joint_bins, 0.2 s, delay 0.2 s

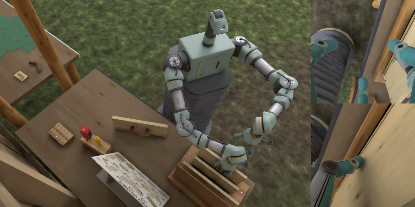R joints 71 14 -64 62 106 -122 145, 614 -109 866, 0 1 -100, 50 -87 -1, 20, tips 0 -7 145, 15 18 149, -15 18 149. L joints 96 12 -94 77 -118 106 14, 556 23 975, 1 -2 -100, 96 -29 1, 90, tips 0 53 146, 46 -27 147, -46 -26 146. Torso joints 358. Base. Camera 790 -622 2141, -48 20 -86, 36 93 2

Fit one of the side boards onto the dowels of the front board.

154 134 106 140 167 117 152 32 128 128 128 128 128 128 128 128 128 128 128 128 128 128 128 128 161 128 128 128 128 128 128 128 128 128 128 128 128 128
